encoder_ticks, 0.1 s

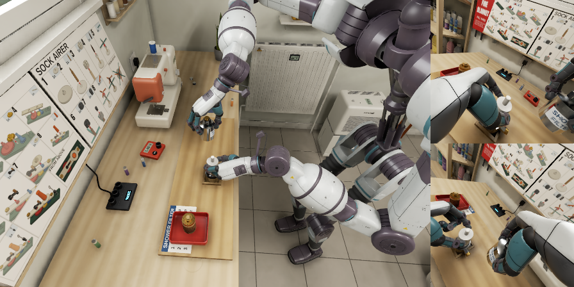R joints 120 64 -121 134 -141 58 -101, 568 -211 194, 0 0 -100, 99 16 0, 49, tips 22 18 153, 30 86 155, 6 89 155. L joints 17 12 -35 125 -12 -55 88, 567 -91 115, 37 -73 -57, -89 -45 0, 24, tips 21 -27 153, 22 -87 154, 9 -56 78. Torso joints 498. Camera 701 465 850, -17 -66 -74, -97 23 1
3418,2781,668,3572,440,2705,893,49,22,18,153,30,86,155,6,89,155,2238,2181,1653,3469,1911,1423,3044,24,21,-27,153,22,-87,154,9,-56,78,498

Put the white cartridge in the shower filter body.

3419,2781,668,3573,441,2706,893,34,24,52,145,29,66,149,7,74,150,2237,2182,1654,3468,1912,1426,3044,8,23,-44,149,25,-70,150,9,-56,78,498
